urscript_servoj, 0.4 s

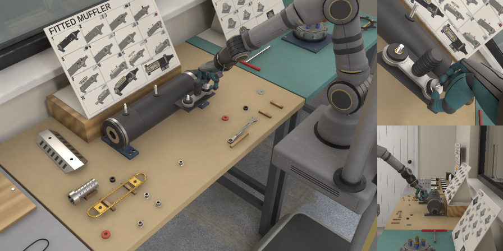R joints 1 11 24 121 -53 22 67, 479 140 930, 0 0 -100, 100 -1 0, 14, tips 14 20 91, 14 57 92, 5 38 53. Torso joints 523. Base. Camera -304 1087 1828, 51 -56 -66, -74 -67 0
servoj([0.0109, 0.1967, 0.4178, 2.1036, -0.9205, 0.3817, 1.1700])
rq_move(209)
set_thumb([0.014, 0.020, 0.091])
set_index([0.014, 0.057, 0.092])
set_middle([0.005, 0.038, 0.053])
set_torso([0.523])
set_base([0.000, 0.000, 0.0000])

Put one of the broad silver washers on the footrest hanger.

servoj([0.0083, 0.1969, 0.4175, 2.1039, -0.9225, 0.3827, 1.1735])
rq_move(205)
set_thumb([0.014, 0.019, 0.091])
set_index([0.014, 0.058, 0.092])
